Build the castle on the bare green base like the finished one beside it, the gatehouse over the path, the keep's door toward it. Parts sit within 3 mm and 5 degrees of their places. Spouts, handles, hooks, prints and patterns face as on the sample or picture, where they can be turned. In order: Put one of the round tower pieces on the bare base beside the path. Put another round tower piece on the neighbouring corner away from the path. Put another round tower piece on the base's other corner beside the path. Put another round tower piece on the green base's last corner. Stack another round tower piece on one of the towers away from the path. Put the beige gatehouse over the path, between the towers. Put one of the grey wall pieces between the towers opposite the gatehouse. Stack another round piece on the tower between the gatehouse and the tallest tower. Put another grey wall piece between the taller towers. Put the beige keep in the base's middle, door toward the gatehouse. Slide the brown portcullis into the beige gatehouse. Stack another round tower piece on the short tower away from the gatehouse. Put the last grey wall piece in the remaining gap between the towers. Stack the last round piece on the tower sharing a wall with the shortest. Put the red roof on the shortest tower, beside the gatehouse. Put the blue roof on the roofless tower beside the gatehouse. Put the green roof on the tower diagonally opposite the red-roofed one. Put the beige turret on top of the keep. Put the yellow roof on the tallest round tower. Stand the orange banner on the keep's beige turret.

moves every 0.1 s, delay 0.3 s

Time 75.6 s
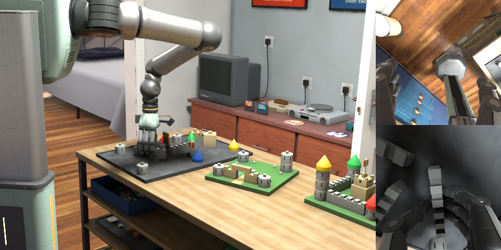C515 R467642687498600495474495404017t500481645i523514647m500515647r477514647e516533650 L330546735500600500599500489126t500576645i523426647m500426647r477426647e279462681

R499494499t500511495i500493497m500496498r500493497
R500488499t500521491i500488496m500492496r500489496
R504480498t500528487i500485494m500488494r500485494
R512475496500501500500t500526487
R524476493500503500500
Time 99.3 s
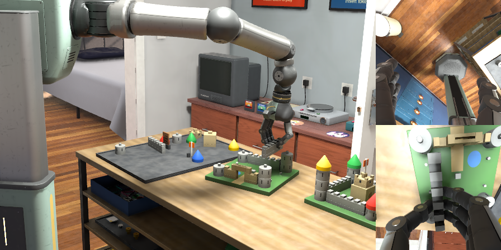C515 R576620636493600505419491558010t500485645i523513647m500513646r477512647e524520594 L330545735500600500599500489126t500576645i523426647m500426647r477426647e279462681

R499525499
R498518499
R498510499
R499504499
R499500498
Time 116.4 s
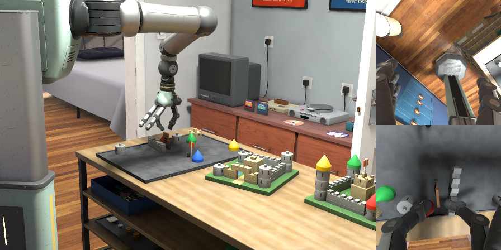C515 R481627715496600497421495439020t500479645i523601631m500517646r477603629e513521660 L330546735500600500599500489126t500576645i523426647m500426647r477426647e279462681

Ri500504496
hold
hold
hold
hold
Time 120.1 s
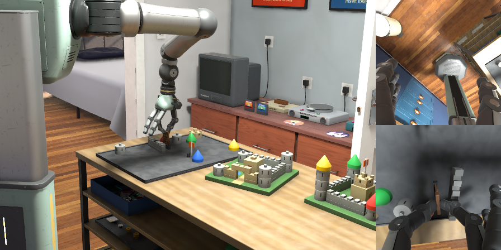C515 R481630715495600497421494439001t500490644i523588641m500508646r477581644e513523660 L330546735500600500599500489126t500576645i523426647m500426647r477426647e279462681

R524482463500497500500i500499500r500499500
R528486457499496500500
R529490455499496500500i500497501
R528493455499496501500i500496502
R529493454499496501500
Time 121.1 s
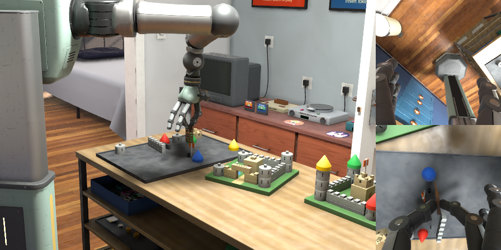C515 R505615677495600496429493430001t500490644i523580644m500508646r477578645e526518617 L330546735500600500599500489126t500576645i523426647m500426647r477426647e279462681

R528494454500496500500
R528494454499496500500e490487461 Le501500501
R529493454499496500500e489476467 Le501500501
R529493454499496500500e488472470
R526495458500496500500e488472477
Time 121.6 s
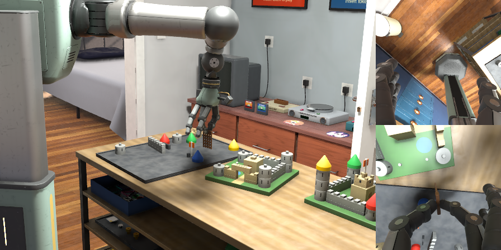C515 R520612652494600495435492424001t500490644i523579645m500508646r477578645e523519589 L330545735500600500599500489126t500576645i523426647m500426647r477426647e280462681

R524499461500496500500e490472486
R520503469500497500500e493478492
R514509477
R509511485500499500500
R503510493
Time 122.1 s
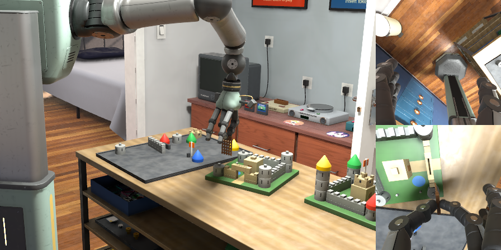C515 R535610629494600494441491420001t500490644i523579645m500508646r477578645e516504574 L330545734500600500599500489126t500576645i523426647m500426647r477426647e280462681

R500506498
R498502499
hold
hold
hold
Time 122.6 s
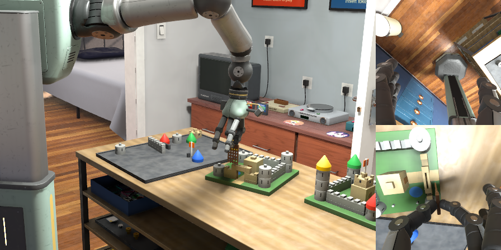C515 R538615624493600494442491419001t500490644i523579645m500508646r477578645e515502574 L330546735500600500599500489126t500576645i523426647m500426647r477426647e280462681

hold
R503500500
R507500500
R510501501500499500500
R512501501
R512500501
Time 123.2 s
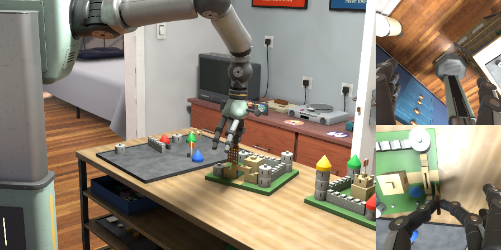C515 R539616624493600494442491419001t500490644i523579645m500508646r477578645e516502574 L330545735500600500599500489126t500576645i523426647m500426647r477426647e280462681

R509500500500500500500
R505500500
R503500500
R501501500
R499502499
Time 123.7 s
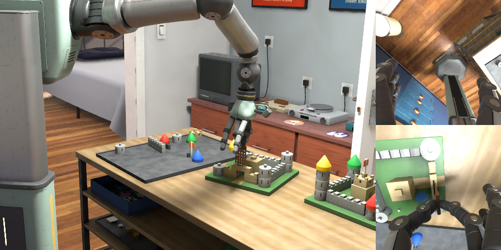C515 R545616625493600494443491419001t500490644i523579645m500508646r477578645e517503577 L330546735500600500599500489126t500576645i523426647m500426647r477426647e280462681

R499502499
R499502499
R499502499
R499502499
R499501499
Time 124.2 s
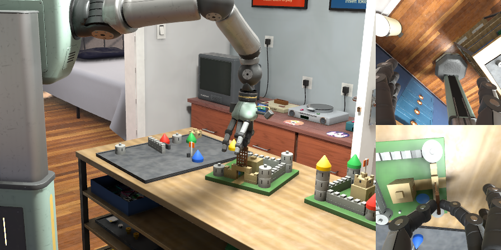C515 R546618625493600493443491419001t500490644i523579645m500508646r477578645e518504578 L330546735500600500599500489126t500576645i523426647m500426647r477426647e280462681

R499500499
hold
hold
R499504499
R499511499
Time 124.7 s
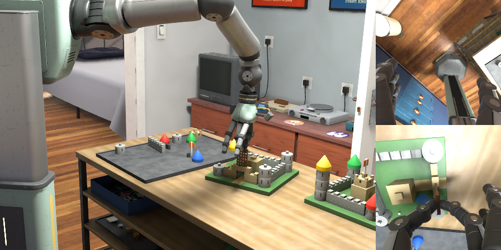C515 R546619625493600493443491419001t500490644i523579645m500508646r477578645e518504579 L330546735500600500599500489126t500576645i523426647m500426647r477426647e280462681

R499516499
R499519499
R499517499
R499513499
R499508499500500500500
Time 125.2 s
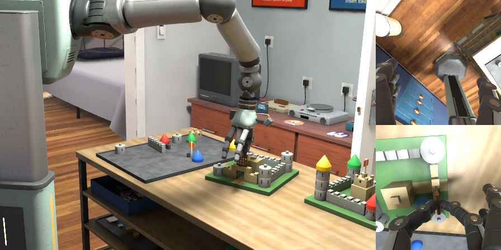C515 R546625625493600493443491419001t500490644i523579645m500508646r477578645e519505581 L330546735500600500599500489126t500576645i523426647m500426647r477426647e280462681

R498505499
hold
hold
Rt500507497i500499500m500489495
Rt500502499m500496498
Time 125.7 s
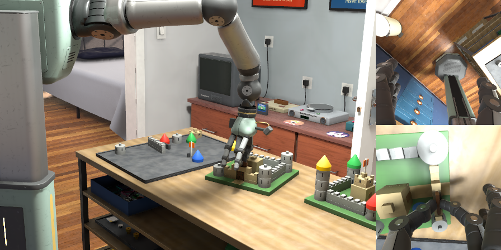C515 R546630625493600493443490419001t500490644i523579645m500508646r477578645e521508584 L330546735500600500599500489126t500576645i523426647m500426647r477426647e280462681

Rt500499500i500501500m500501500
Ri500501500
Rt500499500
Rt500499500m500501500
Rt500497500i500501499m500503500r500502499
Rt500492500i500509495m500508500r500509495
Ri500514492r500514493
Ri500514492r500518489
Ri500513491r500514491
Ri500510492r500511492
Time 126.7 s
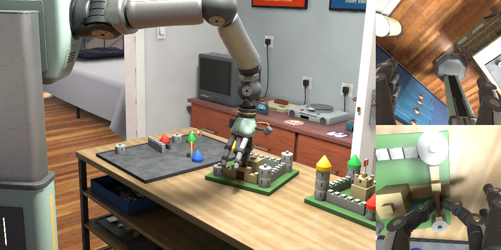C515 R546631625493600493443490419007t500487644i523580645m500512646r477579644e521508584 L330546735500600500599500489126t500576645i523426647m500426647r477426647e280462681

Ri500508493r500507495
R499495499r500504497e499503496
R499490499
R499485499
R499481499
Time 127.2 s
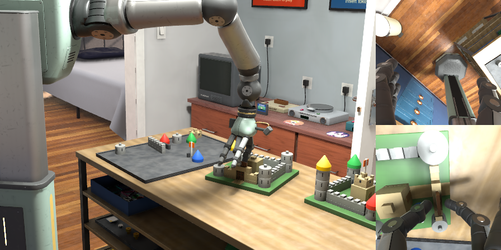C515 R546631625493600493443490419020t500480644i523600632m500518646r477601631e521508584 L330546735500600500599500489126t500576645i523426647m500426647r477426647e280462681

R499483499
R499489499
R499495499
hold
hold
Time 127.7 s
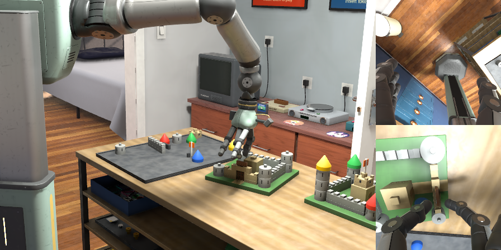C515 R546624625493600493443491419020t500480644i523602629m500518646r477602630e519506580 L330545735500600500599500489126t500576645i523426647m500426647r477426647e280462681

Rt500497502i500499501m500503501r500499501
Rt500485505i500493506m500516504r500493505
Rt500468506i500482513m500531505r500483512
Rt500453501i500476515m500544501r500477514
Rt500457497i500478512m500537498r500479512
Rt500470495m500525496r500486507
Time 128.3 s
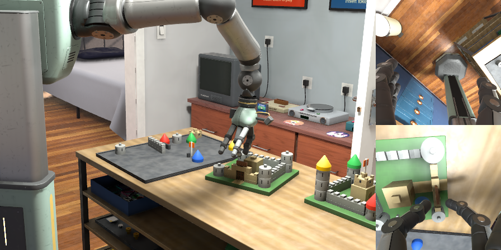C515 R546622625493600493443490419027t500477646i523601631m500522648r477600631e519506580 L330546735500600500599500489126t500576645i523426647m500426647r477426647e280462681

Rt500484495m500515496
Rt500492497
hold
R496498501t500501499i500496500m500498499r500496500
R492498504t500505499i500492500m500493500r500492500
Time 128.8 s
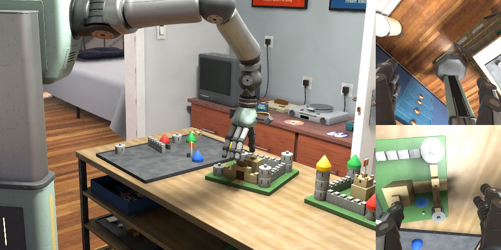C515 R546622625493600493443490419123t500428647i523575646m500569648r477575646e519506580 L330546735500600500599500489126t500576645i523426647m500426647r477426647e280462681

R485499508t500509500i500490500m500490500r500490500
R475500514t500510500i500489500m500489500r500490500
R466501521501500499500t500510500i500489500m500489500r500490500
R459502525t500508500i500489500m500489500r500489500
R455503527t500506500i500489500m500489500r500489500e506510513
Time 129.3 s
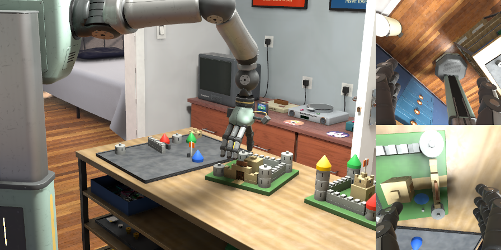C515 R543622627493600493443490419118t500431645i523567647m500566647r477567647e519506580 L330545735500600500599500489126t500576645i523426647m500426647r477426647e280462681

R454503528501499499500t500506500i500489500m500489500r500489500e507512516
R454503529t500507499i500489500m500489500r500489500e508511521
R455503527501500500500t500508499i500488500m500489500r500489500e508512525
R454503528501500500500t500508499i500488500m500489500r500489500e507515531
R454503529501500499500t500509500i500495500m500495500r500489500
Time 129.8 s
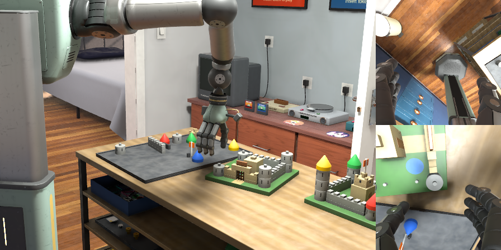C515 R522624642495600494443492418090t500442646i523551647m500550647r477551647e521509585 L330545735500600500599500489126t500576645i523426647m500426647r477426647e280462681

R453503528t500510500i500495500m500495500r500495500
R455503528501500500500t500510500i500496500m500496500r500496500
R454503528501500499500t500510500
R454503528501500499500t500501500i500499500m500499500
R454503528t500504499i500496499m500496499r500496499e494519554
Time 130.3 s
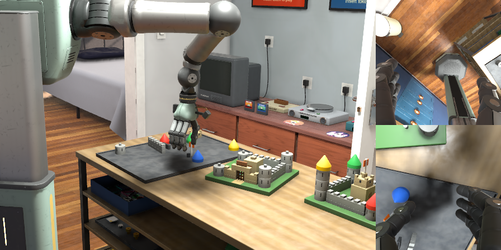C515 R500626656496600496443494418069t500451645i523538647m500538647r477537647e526517602 L330546735500600500599500489126t500576645i523426647m500426647r477426647e280462681

R454503527501500500500t500502500i500499500m500499500r500499500e490518554
R454503528502500499500t500501500e485518556
R455503528t500505500i500498500m500498500r500498500
R455503528t500501500i500501500m500501500r500501500e476513556
R454503527501500500500t500501500i500499500m500499500r500500499e471503558
